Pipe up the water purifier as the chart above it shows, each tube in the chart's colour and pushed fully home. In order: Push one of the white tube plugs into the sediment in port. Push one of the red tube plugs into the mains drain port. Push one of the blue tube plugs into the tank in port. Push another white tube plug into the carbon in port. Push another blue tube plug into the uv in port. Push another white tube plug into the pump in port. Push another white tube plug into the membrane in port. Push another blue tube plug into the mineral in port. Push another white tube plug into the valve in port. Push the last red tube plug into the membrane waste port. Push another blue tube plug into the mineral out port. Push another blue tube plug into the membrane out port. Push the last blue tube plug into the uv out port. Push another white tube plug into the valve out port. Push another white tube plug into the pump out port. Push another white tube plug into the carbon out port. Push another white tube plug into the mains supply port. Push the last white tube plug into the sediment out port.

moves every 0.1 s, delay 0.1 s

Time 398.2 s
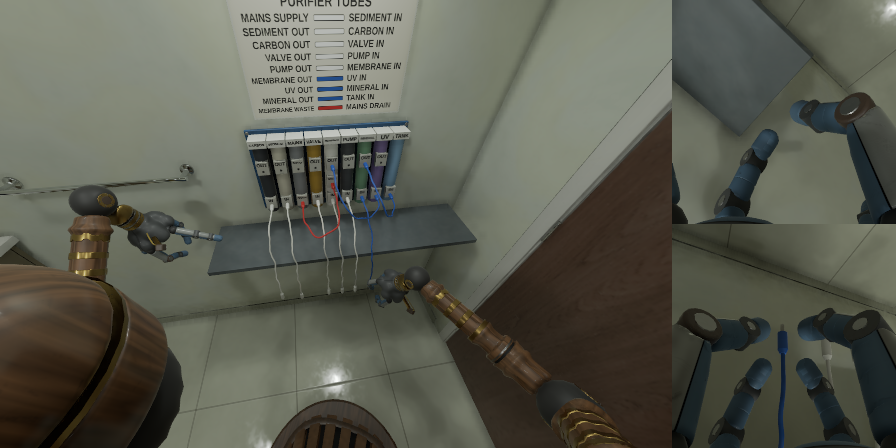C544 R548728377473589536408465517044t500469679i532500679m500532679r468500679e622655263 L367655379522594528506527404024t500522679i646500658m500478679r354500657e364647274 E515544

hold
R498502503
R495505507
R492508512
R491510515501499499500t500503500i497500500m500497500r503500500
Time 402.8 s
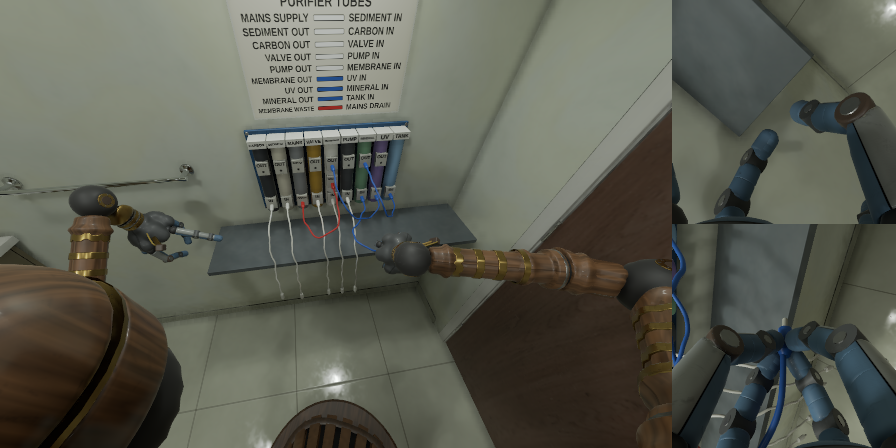C544 R549655377507571570461567436009t500486679i516500678m500515679r487500678e642588297 L367655379522594528506527404024t500522679i646500658m500478679r354500657e364647274 E515544

R503446527511475482500
R502448533511476482500
R502451538511476482500e500443492
R502455541511476483500e496449492
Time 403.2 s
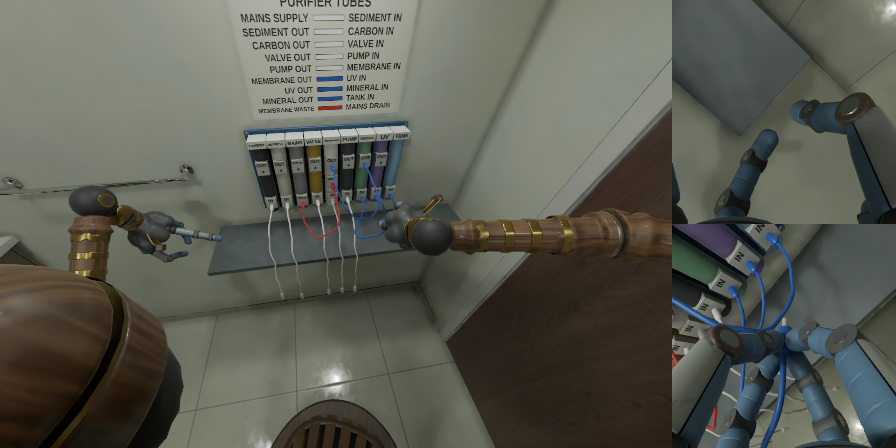C544 R549630389497558581507581442009t500486679i516500678m500515679r487500678e645561296 L367655379522594528506527404024t500522679i646500658m500478679r354500657e363647274 E515544

R502460543511478484500
R501470545509481486500
R499480545507484489500r527501482
R498489544506488493500
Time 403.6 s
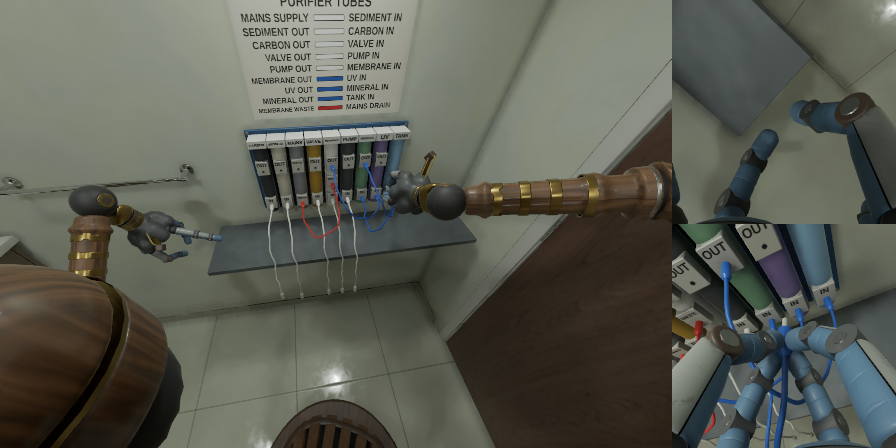C544 R549613409483548586545581463009t500486679i516500678m500515679r487500678e642541294 L367655379521594528506527404024t500522679i646500658m500478679r354500657e363647274 E515544

R497497541504493496500
R498502533502497498500
R498503524501499500500
R499502516
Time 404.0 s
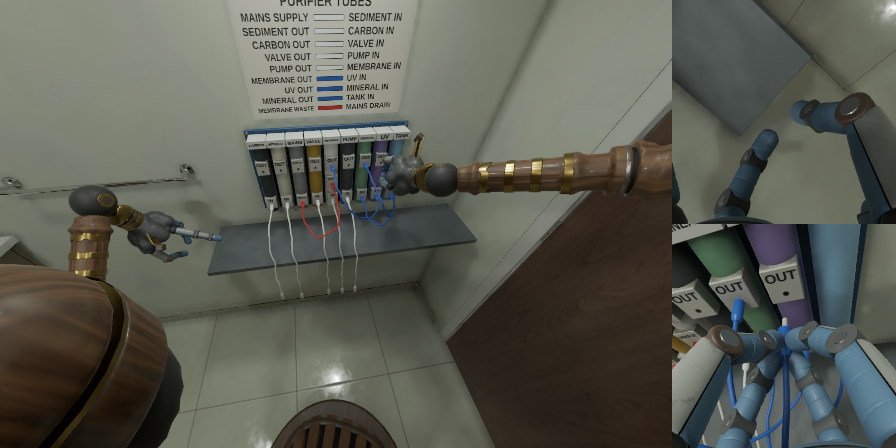C544 R547611428476545586557578475009t500486679i516500678m500515679r487500678e634539301 L367655379521594528506527404024t500522679i646500658m500478679r354500657e364647274 E515544

R500501509
R500500503500500500500
hold
hold
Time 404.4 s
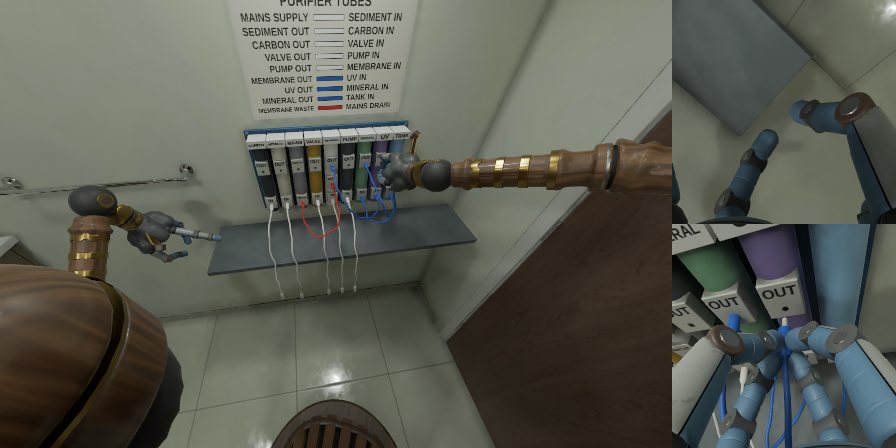C544 R547611433476545586557578475009t500486679i516500678m500515679r487500678e632539303 L367655379521594528506527404024t500522679i646500658m500478679r354500657e364647274 E515544

hold
hold
R501499500
R500499502
R499499505
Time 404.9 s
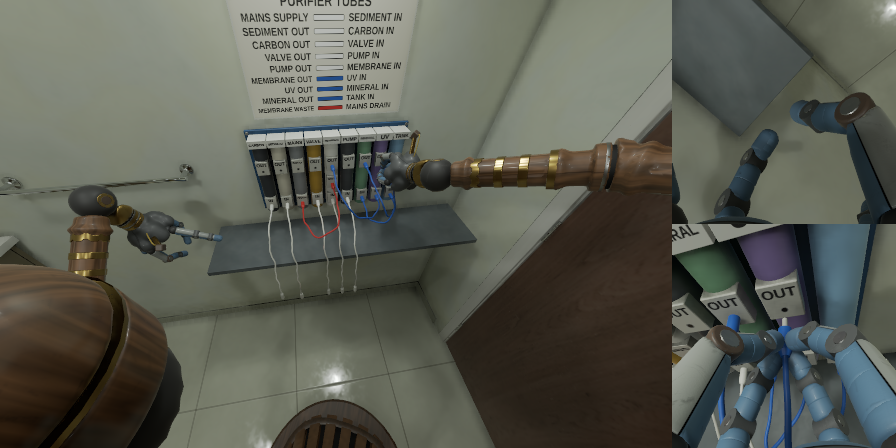C544 R547611433476545586557578475009t500486679i516500678m500515679r487500678e632540303 L367655379522594528506527404024t500522679i646500658m500478679r354500657e364647274 E515544

R499499507500501500500
R500499507
R500499505
R500499504
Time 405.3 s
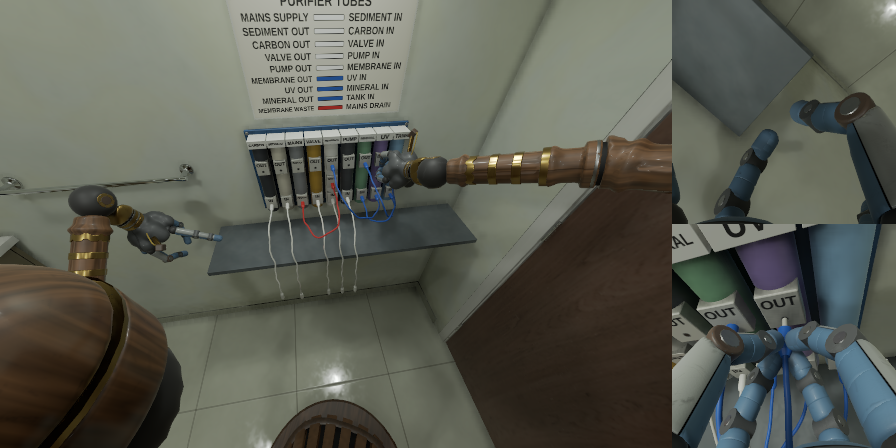C544 R546611436477545586557578474009t500486679i516500678m500515679r487500678e630540305 L367655379522594528506527404024t500522679i646500658m500478679r354500657e364647274 E515544

hold
R501499502
hold
hold
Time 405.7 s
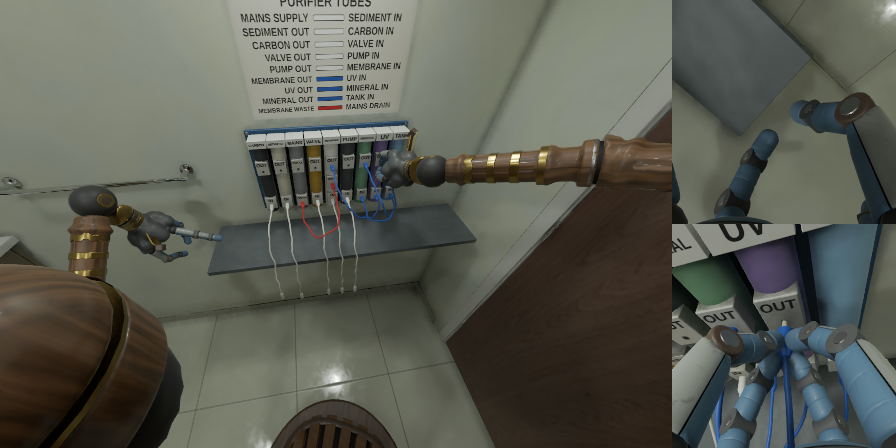C544 R546611438477545586557578474009t500487678i516500678m500515679r487500678e629540306 L367655379522594528506527404024t500522679i646500658m500478679r354500657e364647274 E515544

R500499505
R499499509
R498500513
R499499515
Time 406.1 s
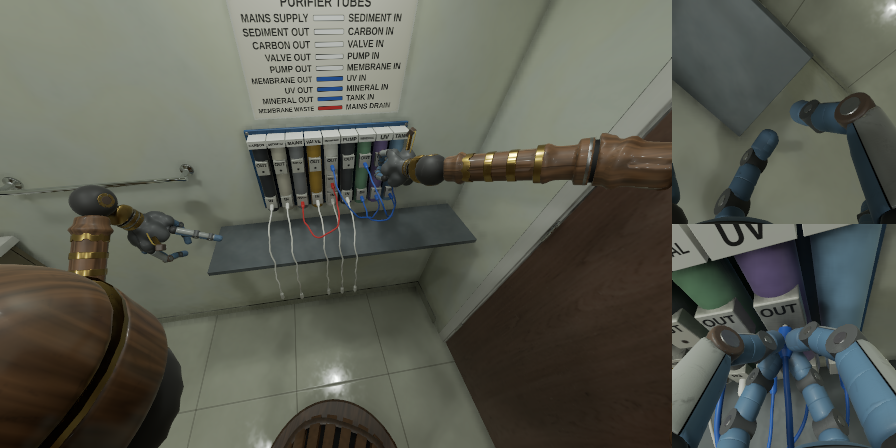C544 R546611439476545586557578474009t500487678i515501678m500515679r487501678e628540307 L367655380521594528506527404024t500522679i646500658m500478679r354500657e363647275 E515544

R500499517r528499480
R499500516
R500500512
R501500508
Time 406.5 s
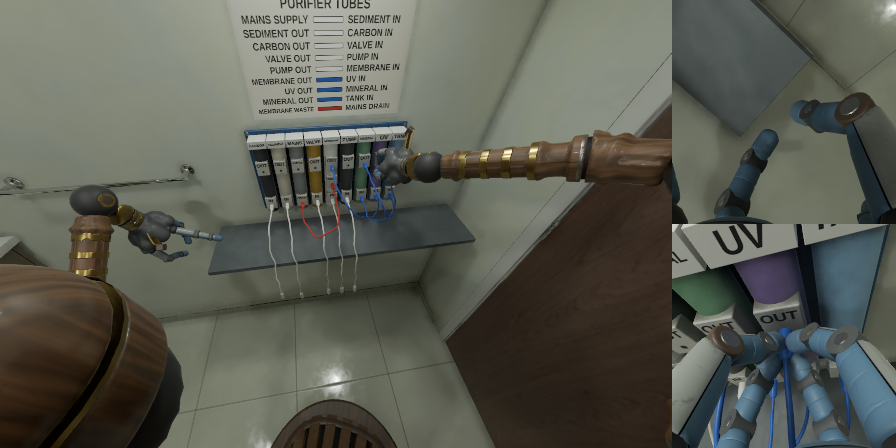C544 R545611442476546586557578474009t500488678i515502677m499516680r486501678e625539310 L367655380522594528506527404024t500522679i646500658m500478679r354500657e363647276 E515544

R502500502
R502500497
R501500497
hold
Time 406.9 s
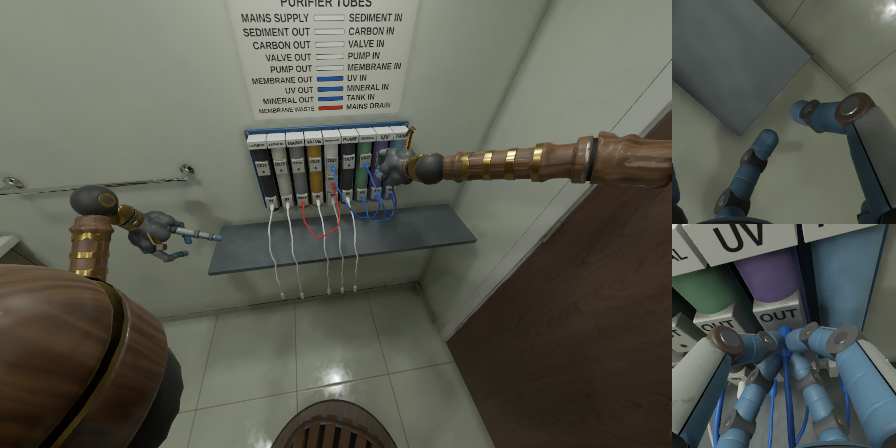C544 R546611440477545586557578474009t500487678i515501678m500516679r487501678e627539307 L367655380522594528506527404024t500522679i646500658m500478679r354500657e364647274 E515544

hold
hold
Rt500515491i479500487m500477486r521500487
Rt500505497i492500496m500492496r508500496
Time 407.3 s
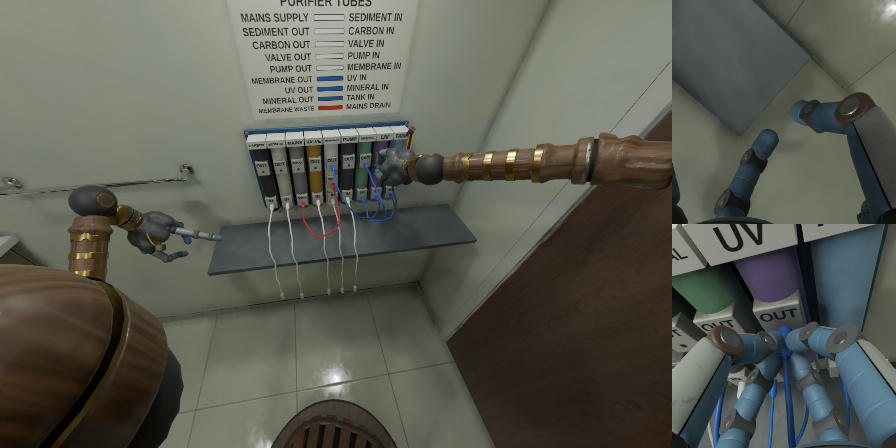C544 R546611440477545586557578474009t500487678i515501678m500515679r487500678e627539307 L367655379522594528506527404024t500522679i646500658m500478679r354500657e364647274 E515544

Rt500499500i501500500m500501500r499500500
Rt500499500m500501500
Rt500499499i501500499m500502499r498500499
Rt500498499i502500499m500502499r498500499
Rt500494500i505500500m500506500r494500500
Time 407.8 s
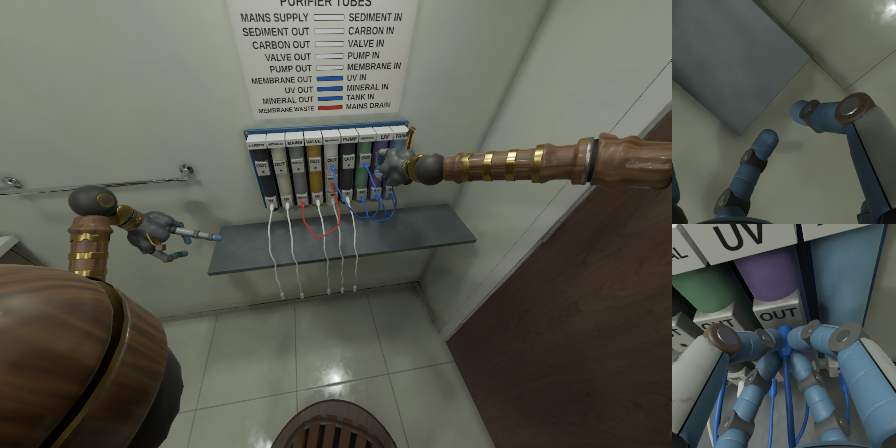C544 R546611440477545586557578474014t500484678i518500678m500518679r484500678e628540307 L367655379522594528506527404024t500522679i646500658m500478679r354500657e364647274 E515544

Rt500487500i513500500m500510500r489500501
Rt500488501i512500501m500510500r488500501
Ri507500501
hold
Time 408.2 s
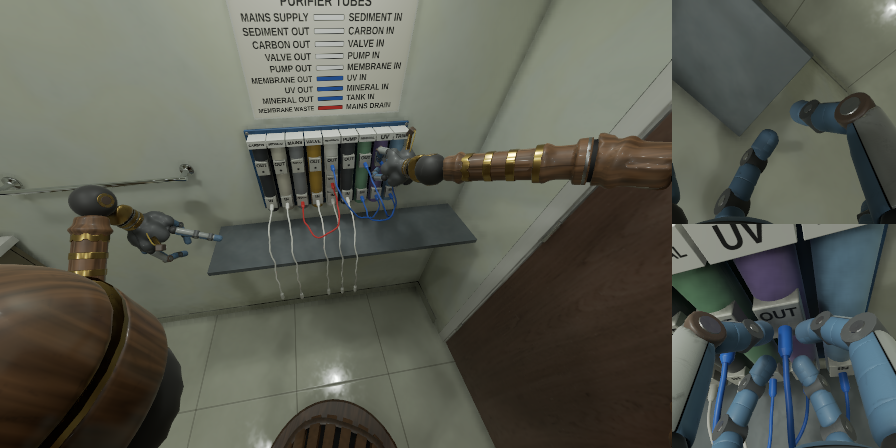C544 R546611440477545586557578474036t500472679i530500678m500527679r474500679e628540307 L367655379522594528506527404024t500522679i646500658m500478679r354500657e364647274 E515544

hold
hold
R501499499
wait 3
R501497498
R502495496
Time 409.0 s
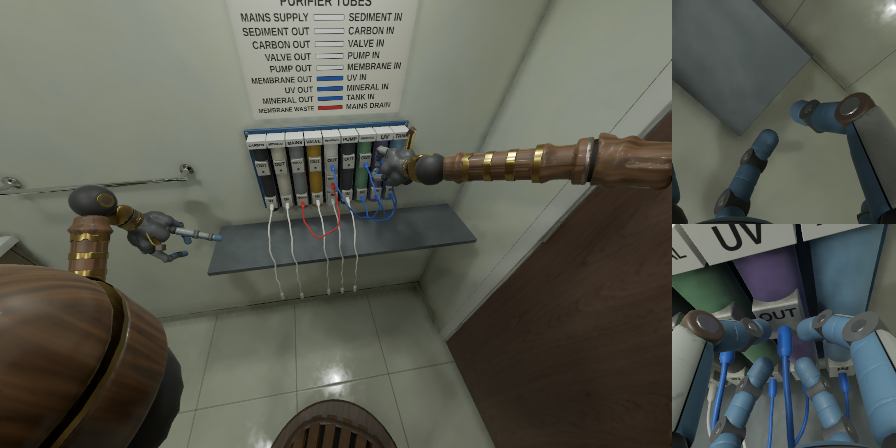C544 R546611440477545586557578474040t500470679i530500679m500529679r471500679e628540307 L367655379522594528506527404024t500522679i646500658m500478679r354500657e364647274 E515544

R504491494
R506486491
R508478486
R510472479500501501500t500498500i501500500m500502500r497500500e512485483
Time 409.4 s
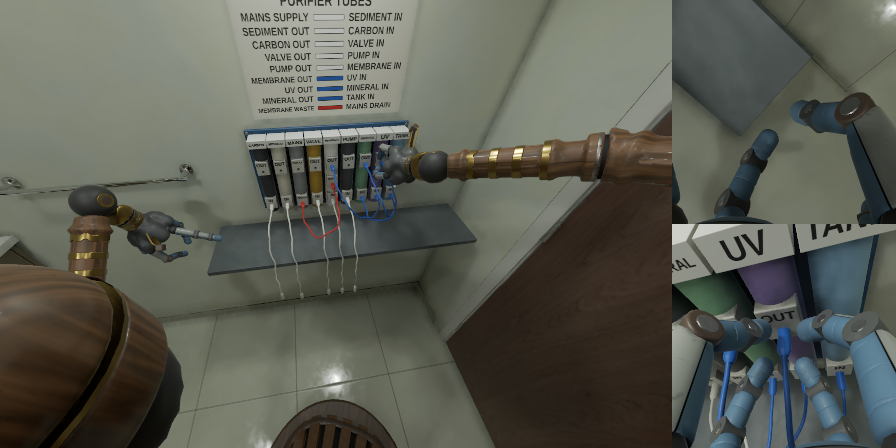C544 R547607438477545586557578474040t500470679i530500679m500529679r471500679e629536305 L367655379522594528506527404024t500522679i646500658m500478679r354500657e364647274 E515544

R511470471499504504500e524500478
R511475462497507507500r498500500e530514477
R508487453495512512500e529520479
R504498446494516516500
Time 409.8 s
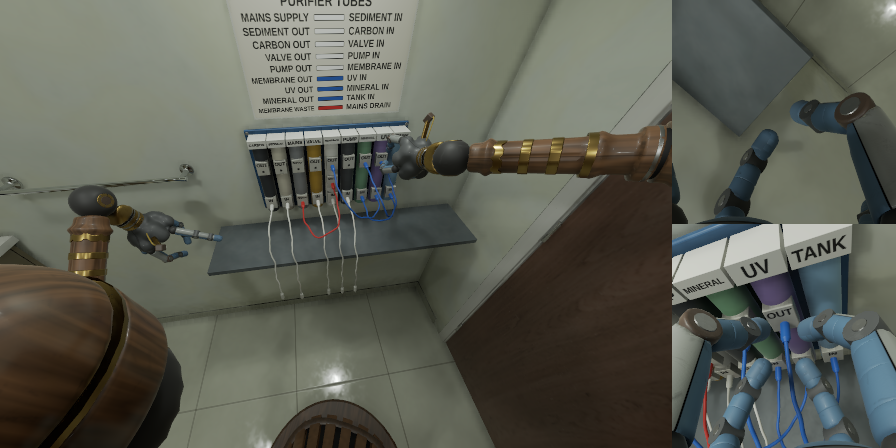C544 R551596426479546587550581469043t500469679i531500679m500531679r468500679e639534295 L367655379522594528506527404024t500522679i646500658m500478679r354500657e364647274 E515544

R500509442493520519500
R498517439492523521500
R497522441491524522500
R497527446491524522500
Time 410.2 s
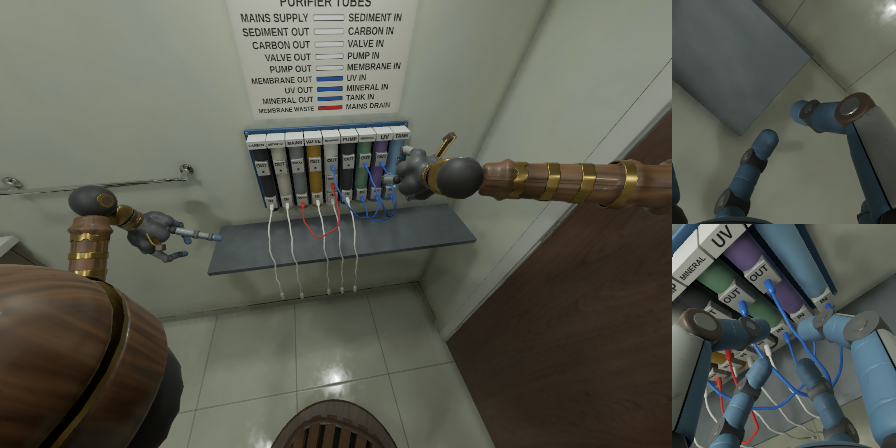C544 R552599401491550586515586451043t500468679i531500679m500531679r468500679e647545289 L367655379522594528506527404024t500522679i646500658m500478679r354500657e363647274 E515544

R494535455491524522500
R492543464490525522500
R490552475490525522500
R488559482491524522500e483561519
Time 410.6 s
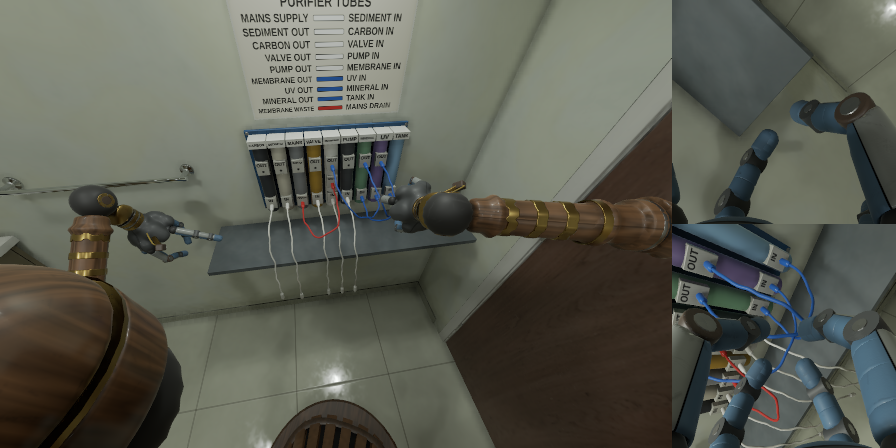C544 R550614381503560580466576444043t500468679i531500679m500531679r468500679e647564293 L367655380522594528506527404024t500522679i646500658m500478679r354500657e363647274 E515544

R488563486491524522500
R489563486490524522500
R489562487491524521500
R489561487491523521500
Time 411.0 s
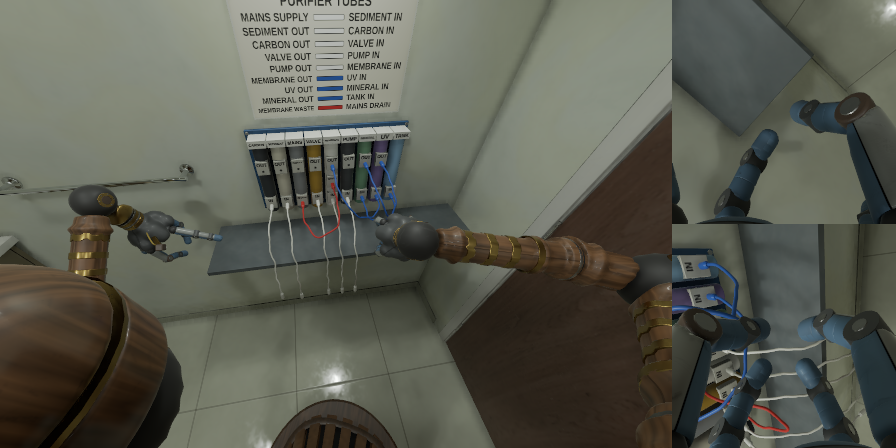C544 R545641374507573568425549456043t500468679i531500679m500531679r468500679e640593298 L367655379522594528506527404024t500522679i646500658m500478679r354500657e364647274 E515544

R488561487491523522500
R489561488492523521500
R490561491492522520500e483557473
R490562495493520519500e483551471
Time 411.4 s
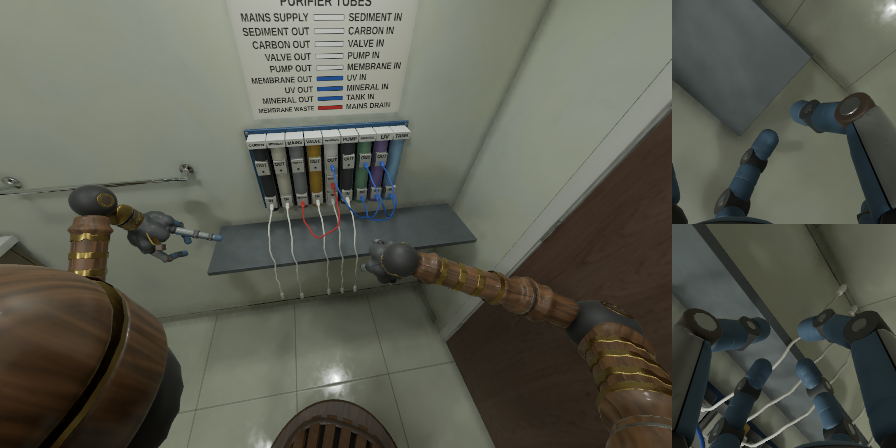C544 R539670368504583556402515484043t500468679i531500679m500531679r468500679e633624290 L367655379522594528506527404024t500522679i646500658m500478679r354500657e364647274 E515544

R488563499494518517500
R489562503494517516500
R489562506495515515500
R489561508495514514500
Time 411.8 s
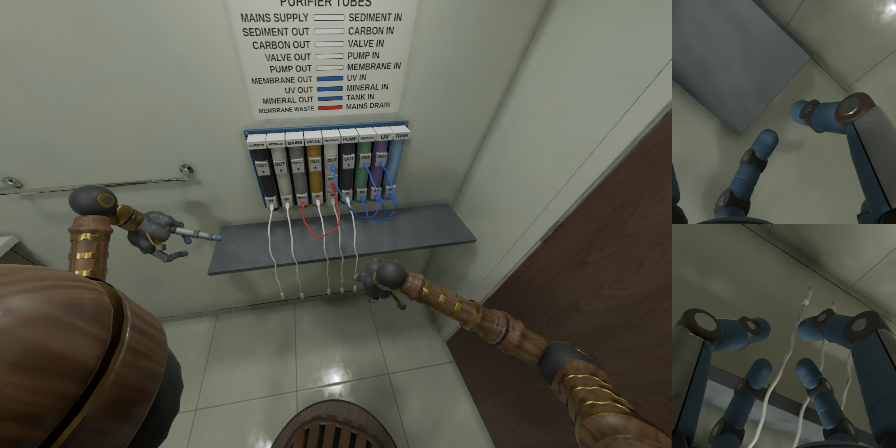C544 R534698368496588546402488514043t500468679i531500679m500531679r468500679e623646278 L367655379522594528506527404024t500522679i646500658m500478679r354500657e364647274 E515544

R491555507496513513500
R493546506497511511500
R495532504498508507500e486512492
R497519503499505504500
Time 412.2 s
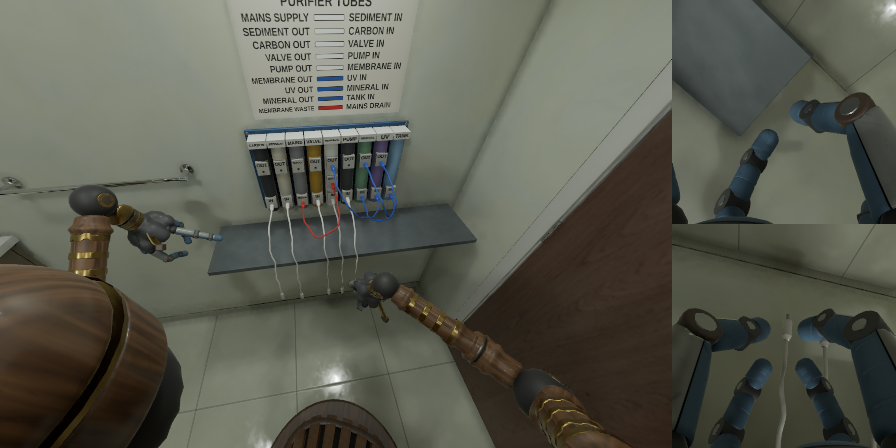C544 R529724371487590542411471535044t500468679i531500679m500531679r468500679e613659269 L367655379522594528506527404024t500522679i646500658m500478679r354500657e364647274 E515544

R500508502500502502500
hold
hold
hold
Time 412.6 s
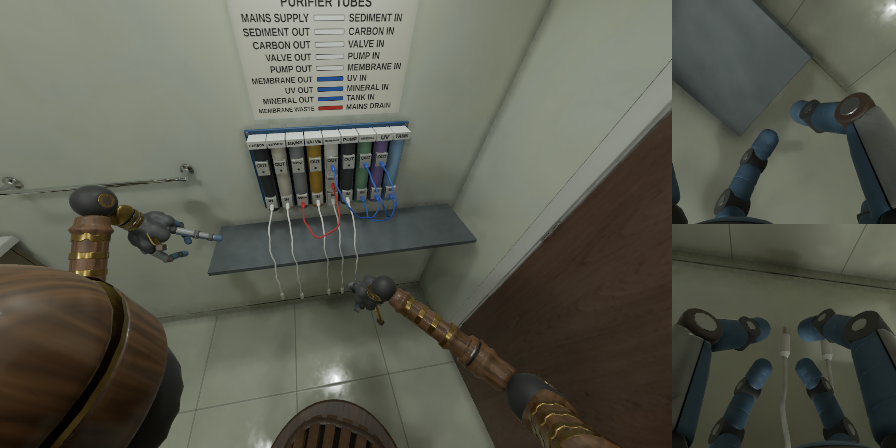C544 R528730372486590541414468539044t500468679i531500679m500531679r468500679e610661268 L367655379522594528506527404024t500522679i646500658m500478679r354500657e364647274 E515544

R499501503
R497504508
R495506514
R494507517501499501500t500503500i497500500m500497500r503500500
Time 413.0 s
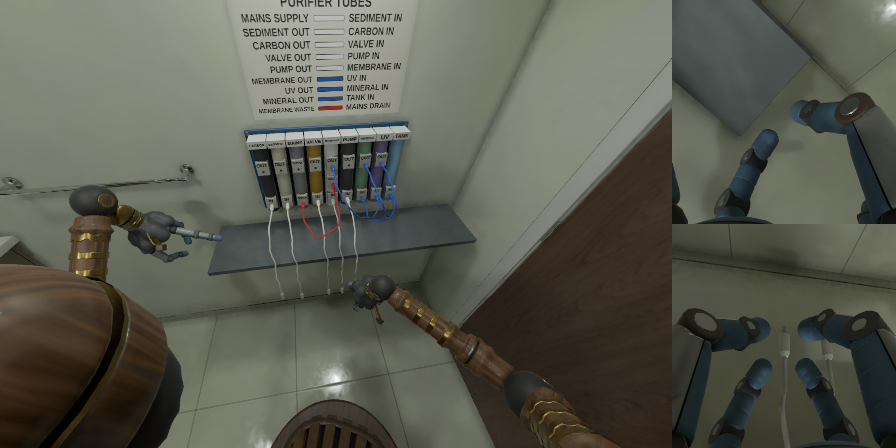C544 R527731374486590541414468539044t500468679i531500679m500531679r468500679e609661270 L367655380521594528506527404024t500522679i646500658m500478679r354500657e364647274 E515544

R495508516t500503498i496500498m500496498r504500498
R496507514t500509496i487500494m500486494r513500494
R496506512t500501500i498500500m500498500r501500500
R496506511t500506498i491500497m500491497r508500497
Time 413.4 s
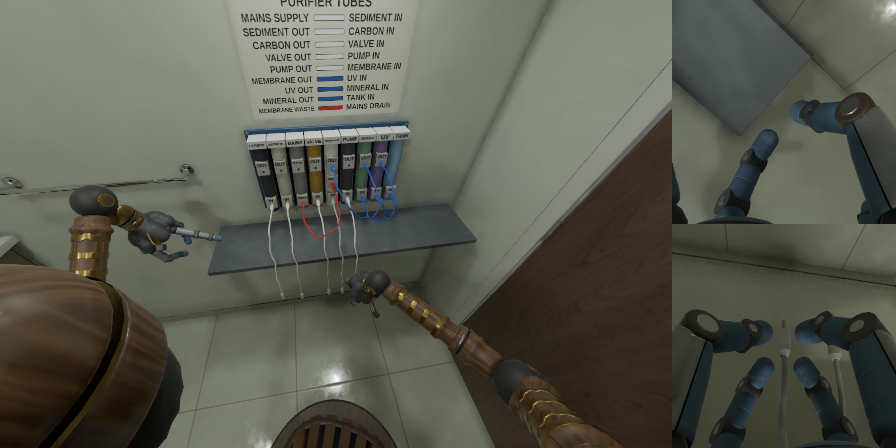C544 R525734382485590541414468538033t500473677i526500677m500526677r474500676e605659275 L367655379521594528506527404024t500522679i646500658m500478679r354500657e364647274 E515544

R498504509t500512495i484500492m500484492r516500492
R498502505500500500500t500500501i502500502m500502502r499500502
R499500502t500497504i505500505m500505505r494500505
R500499500499500499500t500497504i512500506m499505505r494500506
